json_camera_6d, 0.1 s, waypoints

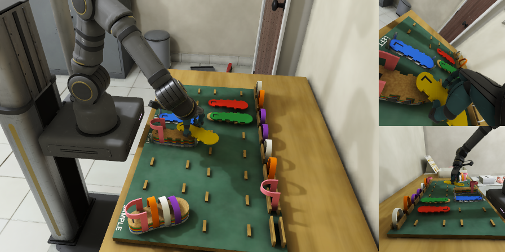R 15 16 927, 3 80 60, 61 -49 62, 22, tips 13 15 91, 14 62 92, 5 38 55. Base. Camera 650, 1 -79 -61
{"arm": {"position": [0.015, 0.016, 0.927], "rotation": [-0.793, -0.350, 0.498, 0.608, -0.491, 0.624], "gripper": 0.022, "thumb": [0.013, 0.015, 0.091], "index": [0.014, 0.062, 0.092], "middle": [0.005, 0.038, 0.055]}, "base": [0.000, 0.000, 0.000]}

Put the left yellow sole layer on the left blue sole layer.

{"arm": {"position": [-0.006, -0.014, 0.965], "rotation": [-0.902, -0.266, 0.339, 0.431, -0.547, 0.717], "gripper": 0.007, "thumb": [0.014, 0.019, 0.090], "index": [0.015, 0.058, 0.091], "middle": [0.005, 0.037, 0.055]}, "base": [0.000, 0.000, 0.000]}
